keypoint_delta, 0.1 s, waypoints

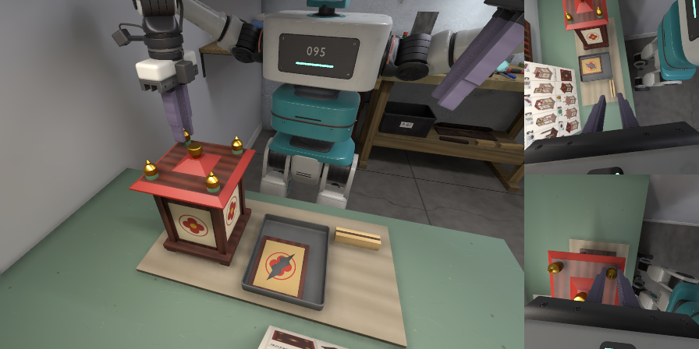R -182 279 506, 0 100 0, 32 0 95, 25. L 298 142 384, -30 95 8, 26 0 97, 28. Base. Camera 552, 0 62 78, 100 -1 0

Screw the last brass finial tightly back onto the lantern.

R500501500501500490497500509 L499500501500500498500500498 B500500500
